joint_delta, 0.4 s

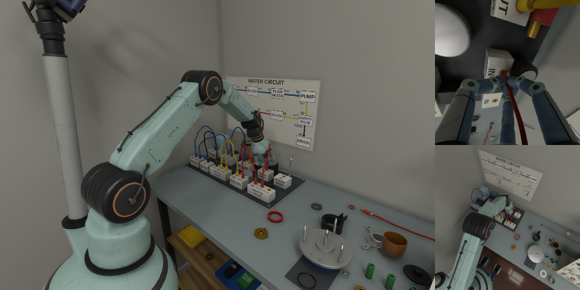R joints -9 45 74 -18 35 38, 673 67 82, 34 -11 -93, 90 -26 36, 3, tips 0 -13 145, 6 5 146, -6 5 147. Torso joints 274. Base. Camera -151 -512 590, 62 69 -38, 73 -68 -5

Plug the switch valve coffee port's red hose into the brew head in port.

R501502501499498500525t500492502i514505500m487506499 B500500500
